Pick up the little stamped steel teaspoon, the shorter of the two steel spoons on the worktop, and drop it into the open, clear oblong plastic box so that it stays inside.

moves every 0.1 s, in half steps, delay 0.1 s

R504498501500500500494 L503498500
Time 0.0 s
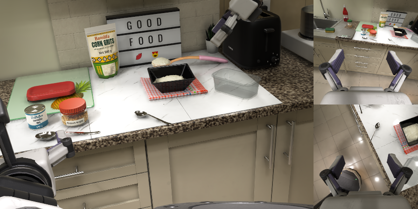C526 R531573488436577508517504599096e625486460 L444572368470516594595495531096e503527262

R496508505496500502500
R481520510490500502486
R466540518483500504500
R452554524478500507488
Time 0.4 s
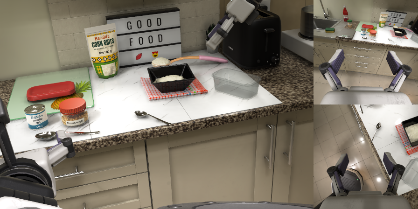C526 R527577489435576503516510598079e620488464 L444572368470516594595495531096e503527262

R445568529478500510500
R444572531481502513487
R444574531485506514500
R444576531492508515487
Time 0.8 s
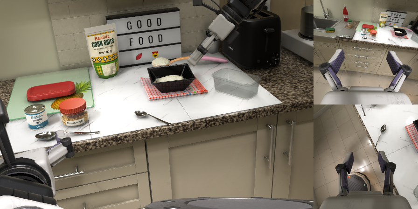C526 R515592495430572494517525595057e605498476 L444572369470516594595495531096e503527262

R445578529501510514500
R447580530509510514497
R447580530518512510500
R448582529526512507500
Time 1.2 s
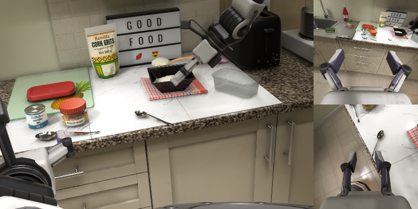C526 R505606500425566499520524595044e592507479 L444572368470516594595495531096e503527262

R451580526530512502500
R456572523531510498500
R464558516525506498500
R477542511517504499500
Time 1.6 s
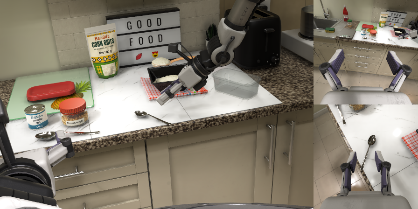C526 R494622505425565516526506596044e573518476 L444573369470516594595495531096e503527262

R488524508510502501500 L506496500
R496510505
hold
hold
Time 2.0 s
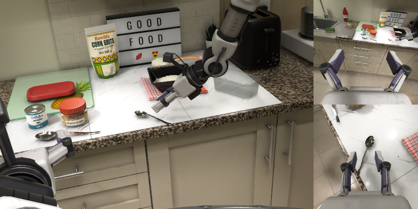C526 R492627507426563521527500596044e567524475 L444572368470516594595495531096e504527262

hold
R503498500
hold
R506496500
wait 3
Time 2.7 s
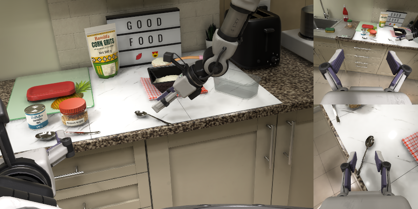C526 R492626506426563521527500596044e567524475 L444572368470516594595495531096e503527262

R483510501500504500494
R466522502498508499491
R469532502498510499500
R486534501500510500495
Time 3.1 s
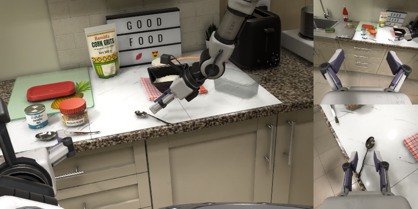C526 R488628507426564523530500596035e564526473 L444572368470516594595495531096e503527262

R500530500502510501500
R504522501502510501500
R506514500500506500500
R503510500
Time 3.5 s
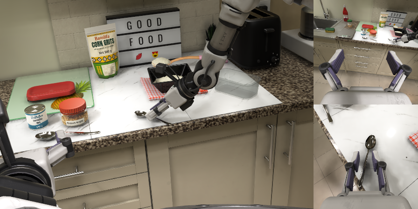C526 R486635507428564528537500593030e559532471 L444572369470516594595495531096e504527262

hold
hold
R503500500500500500490
R503500500500500500490
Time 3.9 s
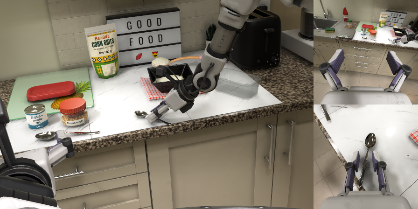C526 R486636507429564528537500593029e559532471 L444572368470516594595495531096e503527262

R503500500500500500476
hold
hold
hold
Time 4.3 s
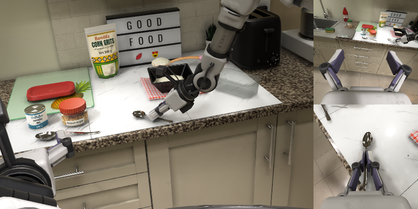C526 R486636507429564528537500593005e559533471 L444572368470516594595495531096e503527262

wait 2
R503478503502500501500
R506454505500500503500
R516426509
R531414514496500499500
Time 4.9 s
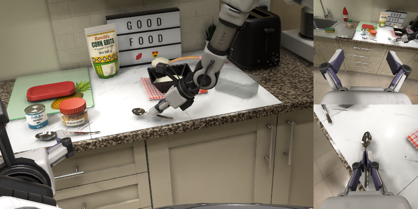C526 R486632507428563529537500593005e560530470 L444572369470516594595495531096e503527262

R550414522492502493500
R569426534488504487500
R582442543485508484500
R591456548486510482500
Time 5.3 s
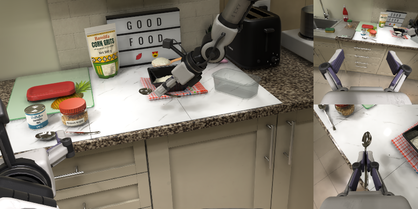C526 R495616511431567526538503592005e573516473 L444572368470516594595495531096e503527262

R595470549489512482500
R598478549489514482500
R600484550490516481500
R601490552493516481500
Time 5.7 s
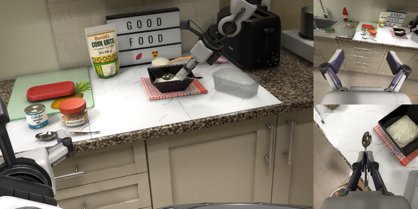C526 R515609522442578525547506588005e597508485 L444572369470516594595495531096e503527262

R603496553496518480500
R604500554497520482500
R604504551500520482500
R604508551503522481500
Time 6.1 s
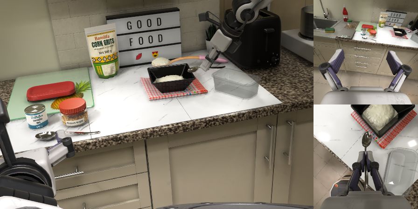C526 R535608532455585528557503582005e616510493 L444572369470516594595495531096e503527262

R595510549503522487500
R585514543501522493500
R566516534498518496500
R547516522496514499500
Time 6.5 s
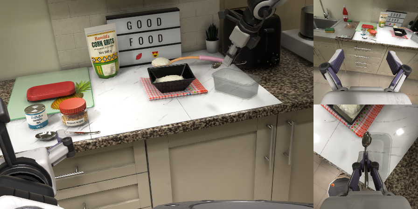C526 R551610541464587533567499575005e629515498 L444572369470516594595495531096e503527262

R525510511497510500500
R510504504
hold
hold
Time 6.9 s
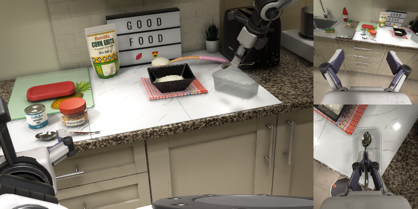C526 R557612544467588534572500570005e635519501 L444572369470516594595495531096e503527262

hold
hold
R503518500
R503538503499498502500
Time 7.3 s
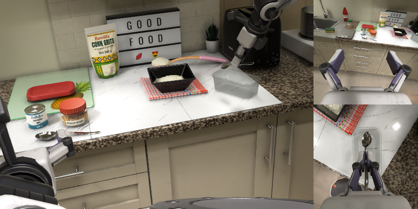C526 R557612544467588534572500570005e635519501 L444572369470516594595495531096e503527262

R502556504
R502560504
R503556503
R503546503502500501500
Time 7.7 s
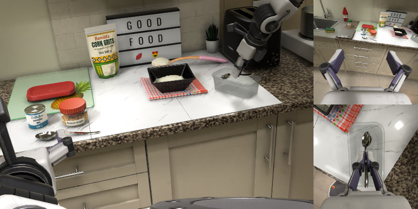C526 R557623545467588533571501570005e631523504 L444572369470516594595495531096e503527262

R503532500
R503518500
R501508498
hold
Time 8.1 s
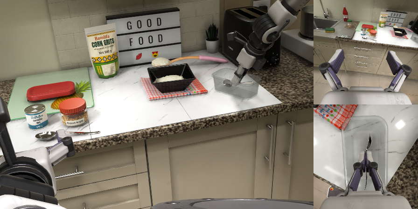C526 R557629546466588534571500570001e628527506 L444572369470516594595495531096e503527262

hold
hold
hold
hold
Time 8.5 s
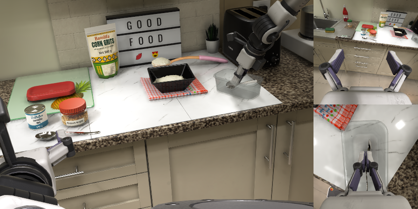C526 R557630546466588534571500570001e628527506 L444572369470516594595495531096e503527262

hold
R504500498500500500514
hold
hold
R501498498
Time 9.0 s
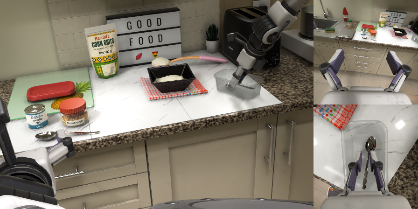C526 R557630546466588534571500570020e628527506 L444572369470516594595495531096e503527262

R501494498
R501480498
R501462498
R505440497
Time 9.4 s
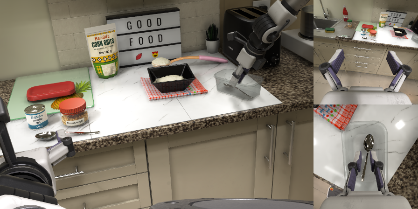C526 R557627546466588534571500570020e630526505 L444572369470516594595495531096e503527262

R508424494500500500530
R513422488
R517430480
R520446480
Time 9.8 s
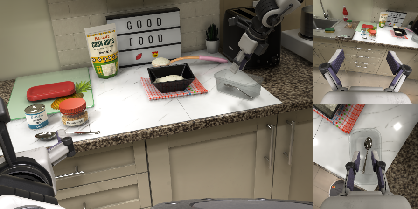C526 R558613544466588534571500570048e639521502 L444572369470516594595495531096e503527262

R519464482
R512482489
hold
hold
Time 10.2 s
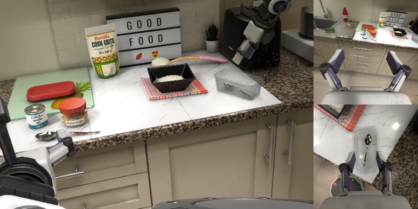C526 R561607541466588534571500570050e645520501 L444572369470516594595495531096e503527262

hold
hold
R504498498
hold
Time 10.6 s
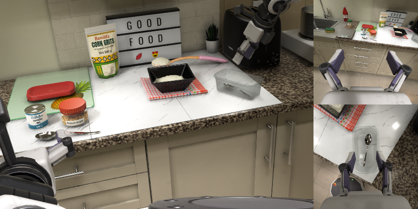C526 R561607541466588534571500570050e645520501 L444572369470516594595495531096e503527262

hold
hold
hold
hold
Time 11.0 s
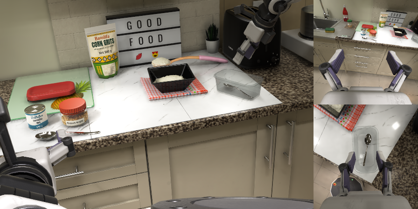C526 R561607541466588534571500570050e645520501 L444572369470516594595495531096e503527262

hold
hold
hold
hold
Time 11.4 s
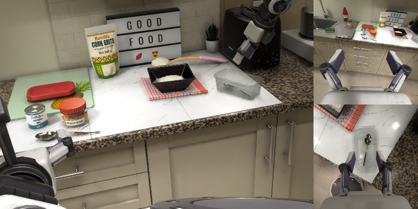C526 R561607541466588534571500570050e645520501 L444572369470516594595495531096e503527262

hold
hold
hold
hold
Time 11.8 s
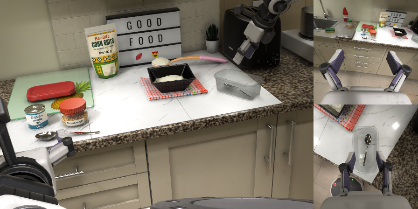C526 R561607541466588534571500570050e645520501 L444572369470516594595495531096e503527262

done
